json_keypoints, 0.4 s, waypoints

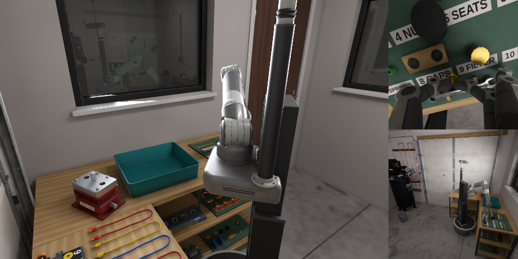R 50 -589 34, 0 0 -100, -89 -45 0, 2, tips 0 -15 158, 30 106 172, 0 10 160, -30 104 172. Base. Camera 9 858 753, 24 -90 -35, -97 -25 0
{"arm": {"points": [49.7, -589.1, 153.5, 59.5, -584.2, 33.6, 39.9, -594.0, 33.5], "thumb": [0.0, -15.0, 157.5], "index": [30.3, 105.7, 171.8], "middle": [0.0, 10.2, 159.7], "ring": [-30.3, 104.2, 171.9]}, "base": [0.0, 0.0, 0.000]}

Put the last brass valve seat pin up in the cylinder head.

{"arm": {"points": [63.1, -580.2, 178.5, 71.8, -575.9, 58.5, 54.1, -585.1, 58.6], "thumb": [0.0, -10.8, 154.8], "index": [30.3, 108.0, 169.9], "middle": [0.0, 4.1, 156.2], "ring": [-30.3, 98.6, 175.3]}}
